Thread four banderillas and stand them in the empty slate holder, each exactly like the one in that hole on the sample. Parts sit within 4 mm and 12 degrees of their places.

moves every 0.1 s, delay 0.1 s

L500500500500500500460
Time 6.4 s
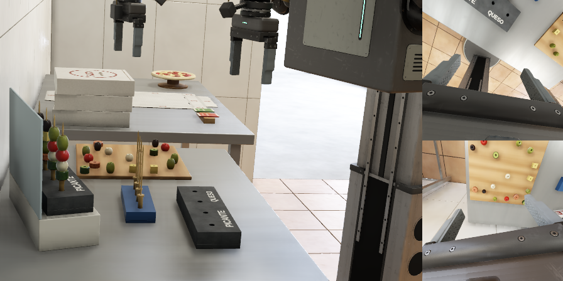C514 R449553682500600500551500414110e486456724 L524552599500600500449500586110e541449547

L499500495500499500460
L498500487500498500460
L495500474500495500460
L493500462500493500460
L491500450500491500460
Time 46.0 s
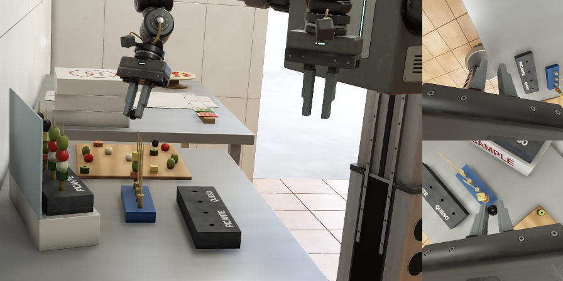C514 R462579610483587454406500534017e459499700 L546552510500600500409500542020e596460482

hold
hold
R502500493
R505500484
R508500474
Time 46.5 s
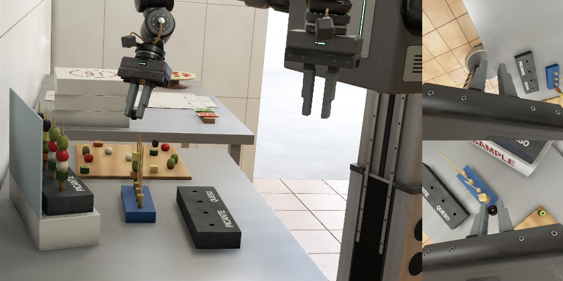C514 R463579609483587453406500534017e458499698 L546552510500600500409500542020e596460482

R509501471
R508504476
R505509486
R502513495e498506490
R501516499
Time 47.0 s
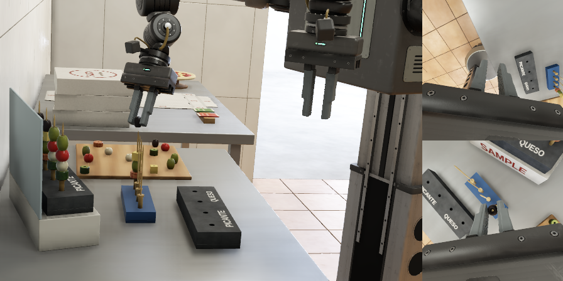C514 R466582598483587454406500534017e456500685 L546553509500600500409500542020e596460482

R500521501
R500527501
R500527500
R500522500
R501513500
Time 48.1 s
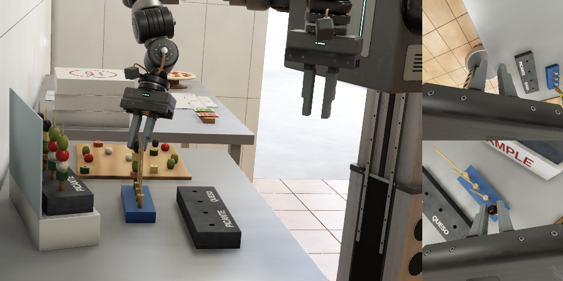C514 R466595598483587453406500534017e456510684 L546552510500600500409500542020e596460482

R500500500500500500500
hold
hold
hold
R500498501502500499500
R501494501506500497500
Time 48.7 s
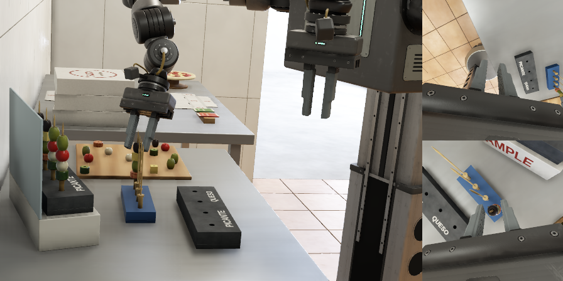C514 R466595598483587453406500534030e456510684 L546552510500600500409500542020e596460482

R501491500511500496500
R501490500515500495500
R500492501516500495496
R501494502517500494500
R501497502517500494500
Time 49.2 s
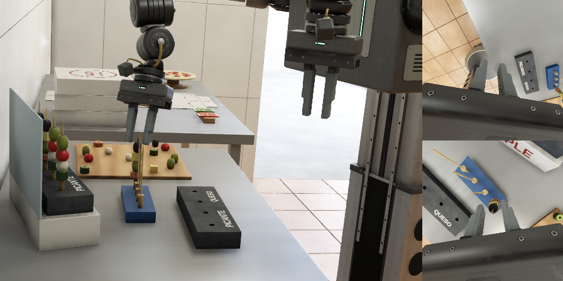C514 R466591598490595471406500534030e455501673 L546552510500600500409500542020e596460482

R501498502517500494500
R501498502516500495500
R501498502514500495500
R501498501511500496500
hold
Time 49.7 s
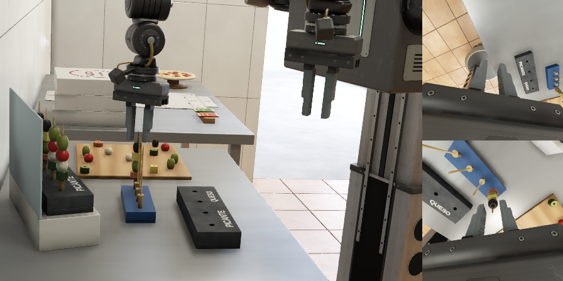C514 R467590599499600497406500534026e457496657 L546552510500600500409500542020e596460482

hold
hold
hold
R500500500500500500474
hold
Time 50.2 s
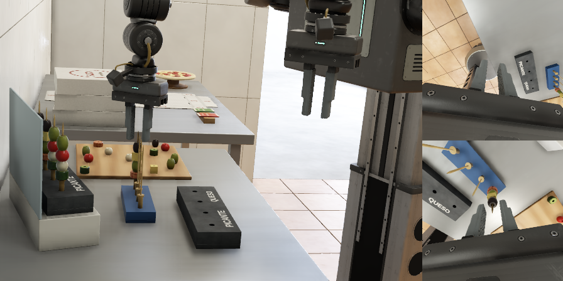C514 R467590600500600500406500534026e458495654 L546552510500600500409500542020e596460482

hold
hold
hold
hold
hold
hold
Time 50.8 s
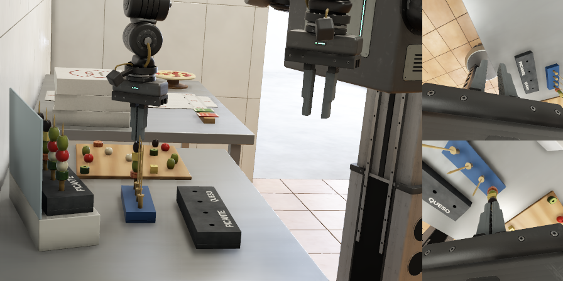C514 R467590599500600500406500534002e458495654 L546552510500600500409500542020e596460482

R500494500
R500486500e501487502
R500477500500497500500
R502474501500494500500
R507476500500491500500
R514482499500489500500
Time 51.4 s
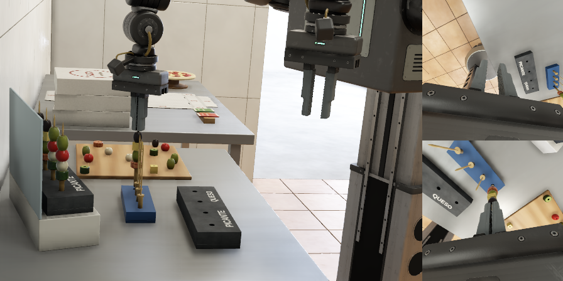C514 R467583599500600500405500531002e459489655 L546552510500600500409500542020e596460482

R526490497500486500500
R537497495500484500500
R546502494500482500500
R550503494500482500500
R548503494500482500500
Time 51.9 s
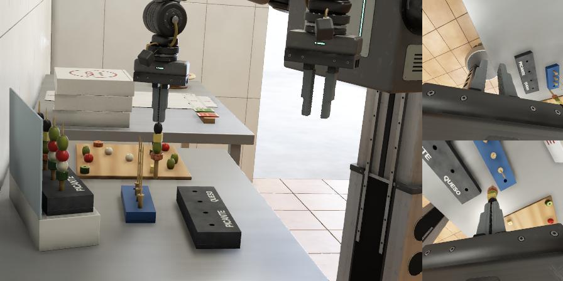C514 R480579598500600500400500508002e461486650 L545552510500600500409500542020e596460482

R543503495500484500500
R533503496500487499500e509498478
R524502498500491499500e507498484
R512500499
R505500500500498500500
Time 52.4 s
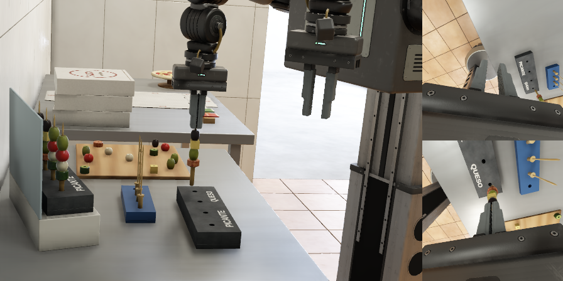C514 R499580596500600500401500484002e465485639 L546552510500600500409500542020e596460482

hold
hold
R499501500
R499503499
R499505499
